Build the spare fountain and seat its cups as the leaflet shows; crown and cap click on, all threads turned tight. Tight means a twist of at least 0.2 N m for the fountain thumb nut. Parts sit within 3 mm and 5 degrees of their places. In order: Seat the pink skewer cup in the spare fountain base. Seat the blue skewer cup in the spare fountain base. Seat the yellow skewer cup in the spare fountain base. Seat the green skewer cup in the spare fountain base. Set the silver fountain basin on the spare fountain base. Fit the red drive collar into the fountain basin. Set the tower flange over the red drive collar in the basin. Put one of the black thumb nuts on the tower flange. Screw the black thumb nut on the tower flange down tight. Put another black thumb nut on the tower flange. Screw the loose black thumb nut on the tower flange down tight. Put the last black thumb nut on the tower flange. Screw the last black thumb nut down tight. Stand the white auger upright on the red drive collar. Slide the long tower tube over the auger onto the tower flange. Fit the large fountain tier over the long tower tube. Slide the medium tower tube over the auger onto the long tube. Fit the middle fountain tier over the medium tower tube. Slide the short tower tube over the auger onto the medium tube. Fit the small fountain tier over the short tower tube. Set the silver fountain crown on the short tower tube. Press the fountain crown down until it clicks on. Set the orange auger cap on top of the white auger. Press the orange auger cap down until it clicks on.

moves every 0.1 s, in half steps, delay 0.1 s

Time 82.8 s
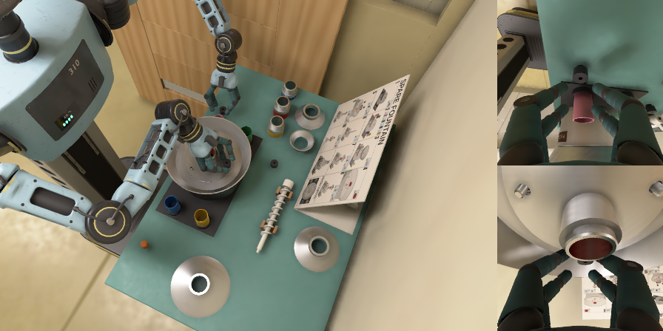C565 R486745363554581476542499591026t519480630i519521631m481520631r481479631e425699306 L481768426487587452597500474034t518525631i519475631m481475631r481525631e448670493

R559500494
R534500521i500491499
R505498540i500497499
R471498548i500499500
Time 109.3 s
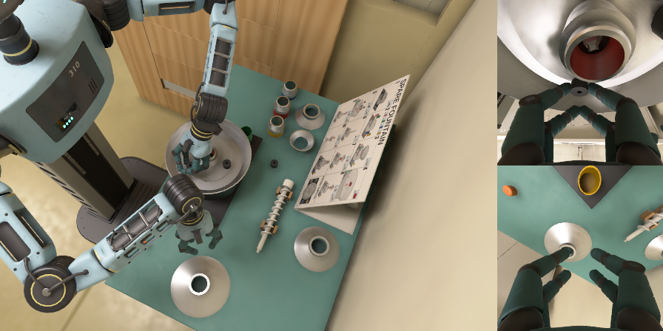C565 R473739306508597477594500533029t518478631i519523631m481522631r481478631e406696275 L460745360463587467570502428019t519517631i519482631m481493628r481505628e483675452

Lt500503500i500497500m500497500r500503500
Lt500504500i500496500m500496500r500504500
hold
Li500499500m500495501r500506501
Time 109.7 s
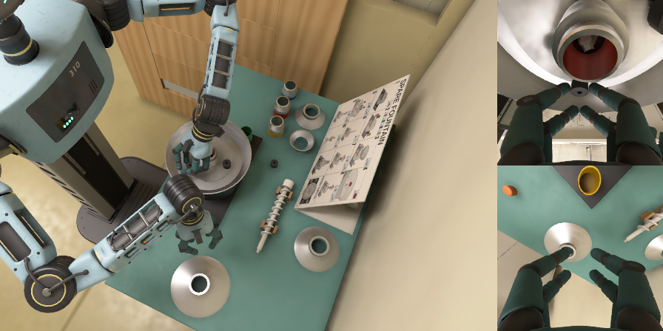C565 R473739306508597477594500533029t518478631i519523631m481522631r481478631e406696275 L460745360461587469566502425026t519520631i519478631m481490628r481508628e483675451

Li500502500m500493502r500509502
L497500501498502499500m500492503r500509503
L494500499494506503500r500508502
L489500496492512507500m500495502
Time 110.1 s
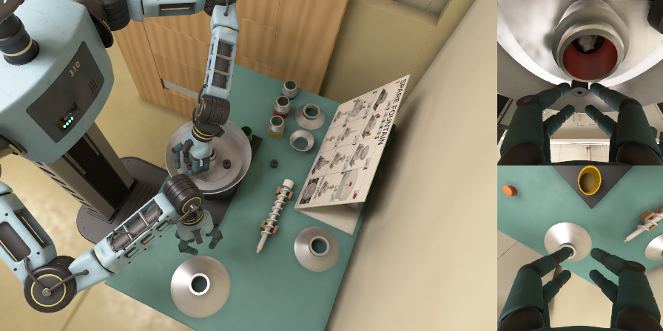C565 R473739306508597477594500533029t518478631i519523631m481522631r481478631e406696275 L459745360461586469565502424026t519521631i519479631m481483630r481517630e483675451

L484498496488516509500r500503501
L484498491487518511500
L495498484
L509498480r500501500
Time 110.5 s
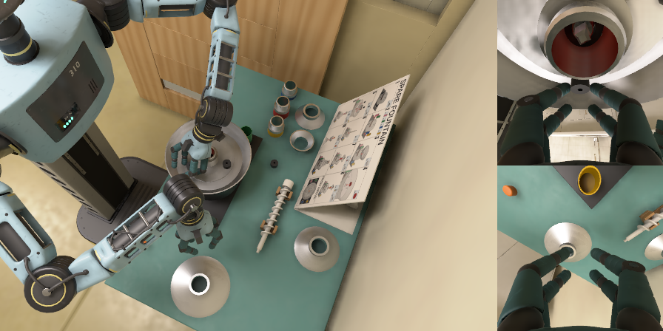C565 R473739306508597477594500533029t518478631i519523631m481522631r481478631e406696275 L457745359454582467558500419026t519521631i519479631m481480631r481520631e483677451

L531498494
L546498517
L542500540
L529500551i500509498
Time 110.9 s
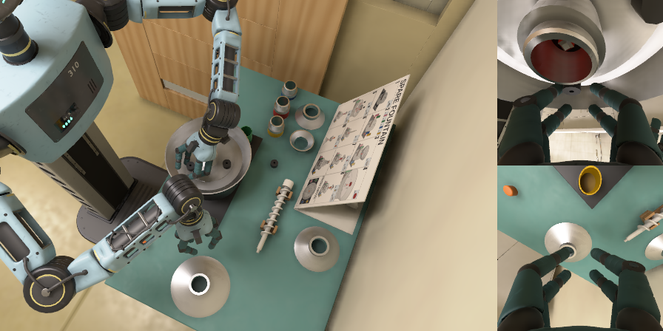C565 R473739306509597477594499533029t518478631i519523631m481522631r481478631e406696275 L461745359452581467557500418034t519521631i519471633m481480631r481521631e483678450

L498500545i500510498
L465500529i500504499
L444498501i500501500
L438498476i500499500
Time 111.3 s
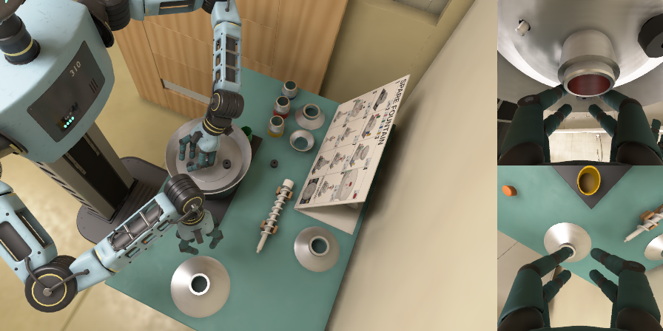C565 R473739306508597477594500533029t518478631i519523631m481522631r481478631e406696275 L462745365452581466557500418025t519521631i519480631m481480631r481521631e481678457

L448498457t500499500e515502458
L459500450t499493499e517502445
L494500458t499491499
L527498472t500497499
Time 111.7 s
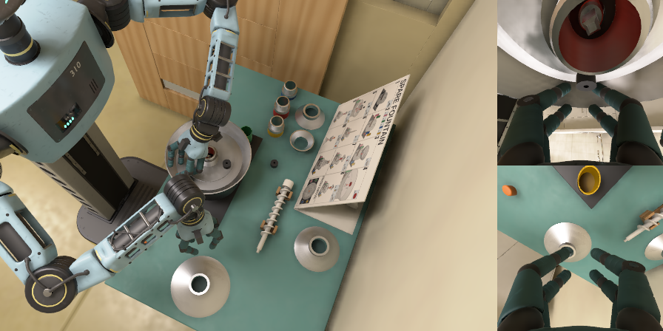C565 R473739306508597477595500533029t518478631i519523631m481522631r481478631e406696275 L454745359452581467557500418026t519522631i519479631m481479631r481521631e483678452

L553500500
L560500524t500501500
L549500544
L531498552i500508498
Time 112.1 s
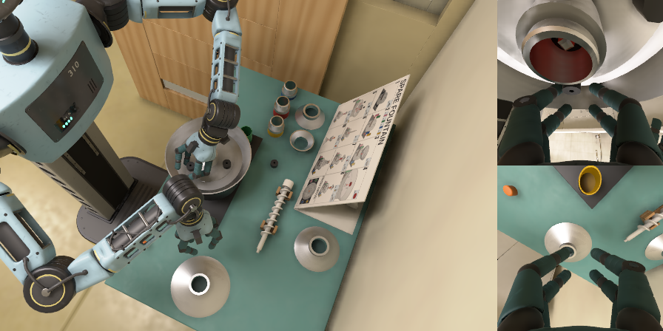C565 R473739306508597477594499533029t518478631i519523631m481522631r481478631e406696275 L461745359452581467557500418033t519520631i519471632m481479631r481521631e483678450

L496500544i500510498
L465500529i500503500
L444500501
L438498476
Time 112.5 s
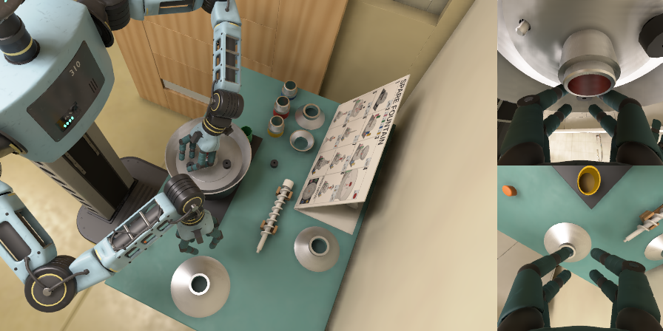C565 R473739306508597477594500533029t518478631i519523631m481522631r481478631e406696275 L461745365452581466557500418024t518521631i519480631m481479631r481521631e481677456

L447498456
L458500449
L492498457t499492499
L529498473t500497499
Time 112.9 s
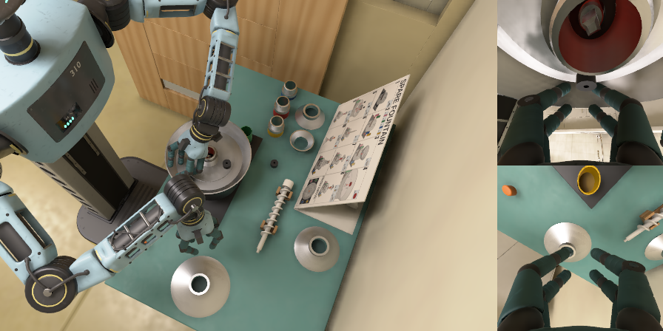C565 R473739306508597477595500533029t518478631i519523631m481522631r481478631e406696275 L454745359452581467557500418026t519522631i519479631m481480631r481521631e483678452

L553500500t500499500
L560500524t500501500
L549500544
L531498552i500508498
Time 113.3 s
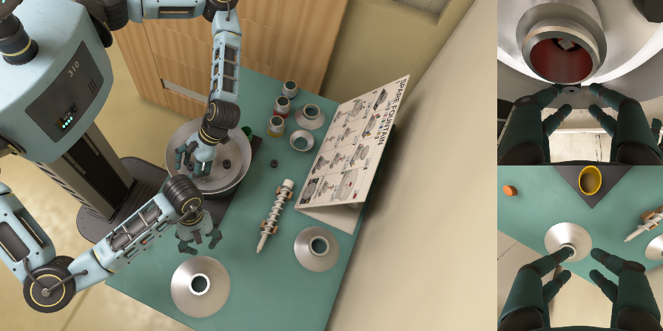C565 R473739306508597477594499533029t518478631i519523631m481522631r481478631e406696275 L461745359452581467557500418033t518520631i519471633m481479631r481521631e483679450

L498498545i500509498
L465498529i500503499e492492527
L444500501e501496498
L438498476e509498475
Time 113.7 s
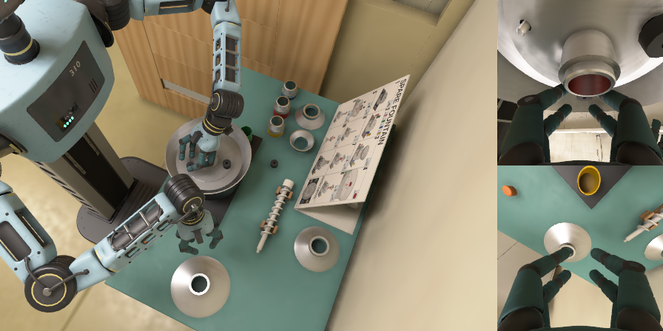C565 R473739306508597477594500533029t518478631i519523631m481522631r481478631e406696275 L461745365452581466558500418025t518521631i519480631m481479631r481521631e481678457

L447500456i500499500
L459500447t499494499
L492500457t500492499
L529498473t500497500
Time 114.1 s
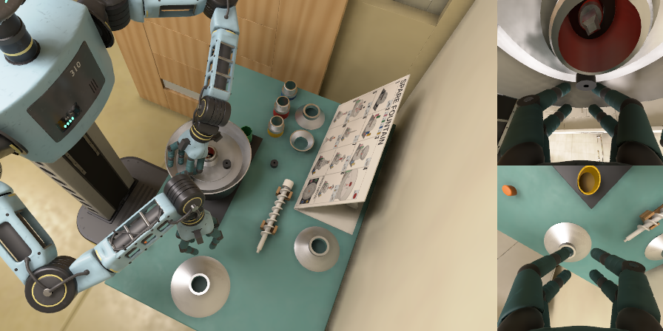C565 R473739306508597477595500533029t518478631i519523631m481522631r481478631e406696275 L454745359452581467557500418027t518522631i519479631m481479631r481521631e483678452

L552500502
L560500524t500501500
L548500545
L531500552i500509498
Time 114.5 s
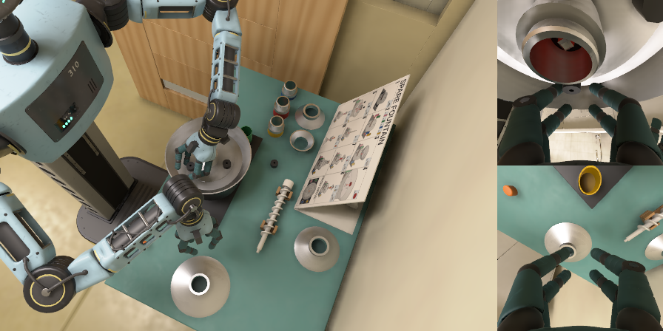C565 R473739306508597477594499533029t518478631i519523631m481522631r481478631e406696275 L461745359452581467557500418034t519521631i519471632m481479631r481521631e483678450

L496500544i500510498
L466498527i500504499
L444498501i500501500
L438498476i500499500
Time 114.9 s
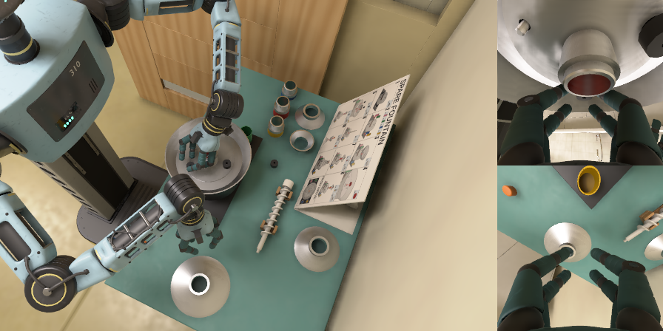C565 R473739306508597477594500533029t518478631i519523631m481522631r481478631e406696275 L461745365452581466557500418025t519521631i519480631m481479631r481521631e481678457

L448500457
L459500450t499494499
L494498458t499492499
L529498473t500497500
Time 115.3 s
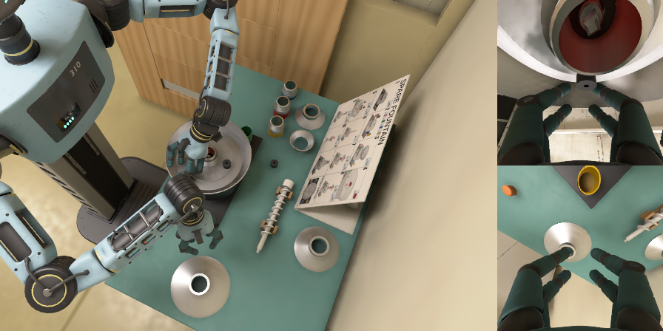C565 R473739306508597477595500533029t518478631i519523631m481522631r481478631e406696275 L454745359452581467557500418027t519522631i519479631m481479631r481521631e482679452

L553500500
L560500524t500501500
L547500543i500502500e492490535
L531500552i500509499
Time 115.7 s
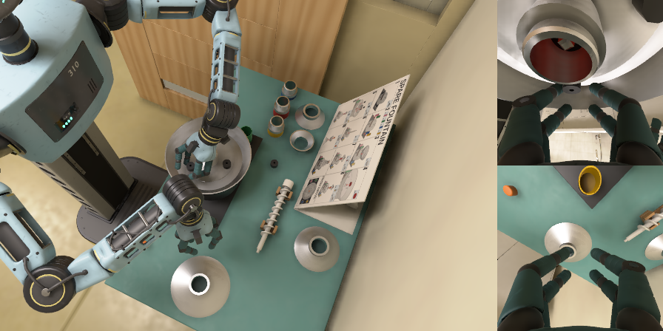C565 R473739306508597477594499533029t518478631i519523631m481522631r481478631e406696275 L462745359452581467557500418034t518521631i519471632m481479631r481521631e483679450

L496500544i500510498
L465498529i500503499
L444498501
L439498477
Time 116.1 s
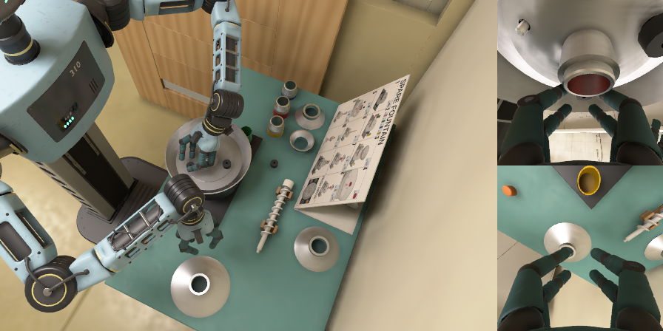C565 R473739306508597477594500533029t518478631i519523631m481522631r481478631e406696275 L462745365452581466557500418025t518521631i519480631m481479631r481521631e481678457

L458500465
L477500464t499494499
L493500475t500491499
hold
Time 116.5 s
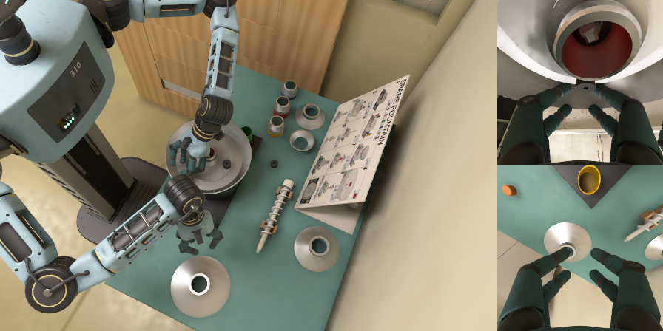C565 R473739306508597477595500533029t518478631i519523631m481522631r481478631e406696275 L456745360452581467557500418027t518523631i519480631m481479631r481521631e482678453

L503500495t500499500
Lt500501500
Lt500502500
hold
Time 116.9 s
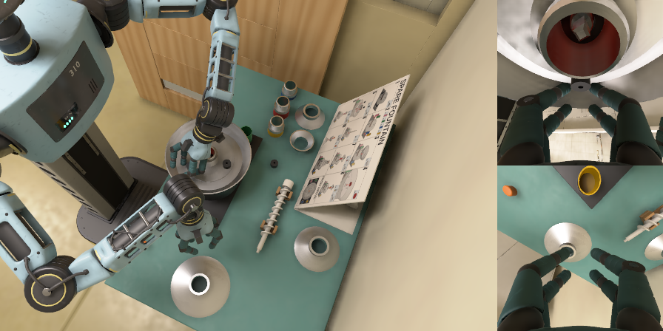C565 R473739306508597477594500533029t518478631i519523631m481522631r481478631e406696275 L457745359452581467557500418024t519520631i519480631m481479631r481521631e483679451

hold
L506498490
L517498482
L533500494
L546500517
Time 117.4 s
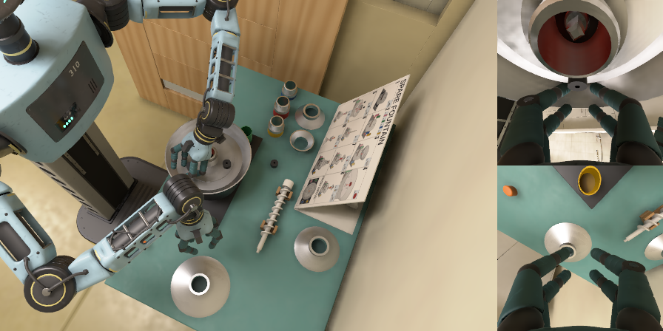C565 R473739306508597477594500533029t518478631i519523631m481522631r481478631e406696275 L458745358452581467557500418026t519521631i519479631m481479631r481521631e483679450

L544500541
L531500552i500509499
L498500545i500510499
L465498529i500504500
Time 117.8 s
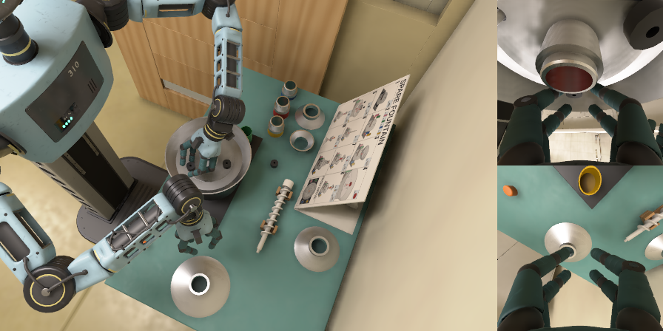C565 R473739306508597477594499533029t518478631i519523631m481522631r481478631e406696275 L464745362452581466558500418028t519521631i519476631m481479631r481521631e482679454

L444498501i500501500
L438498476i500499500e508500477
L449498455e516502456
L459500447t499494499i500499500e517506445
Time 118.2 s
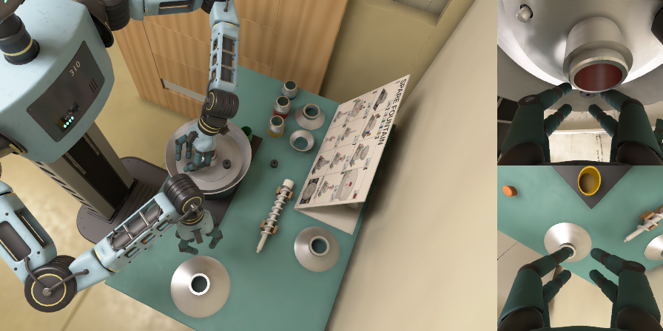C565 R473739306508597477594500533029t518478631i519523631m481522631r481478631e406696275 L459745364453582466558499419030t520526632i519480631m481479631r481521631e481678456

L492500457t499492499i500499500e512508454
L526498474e507504472
L552500502t500499500e501500494
L560500524t500501500
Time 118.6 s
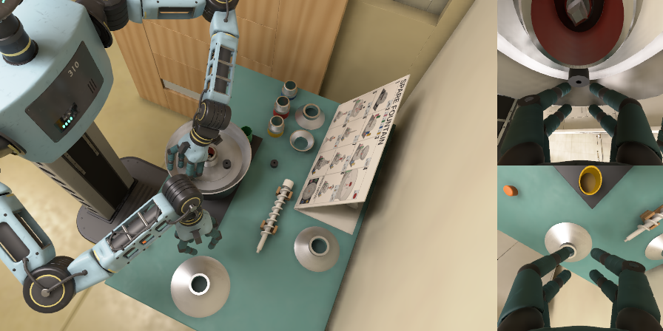C565 R473739306509597477595499533029t518478631i519523631m481522631r481478631e406696275 L456745357452581467557500418025t518520631i519479631m481479631r481521631e483679449

L549500544
L531498552i500508498
L496500544i500510498
L465498529i500504499
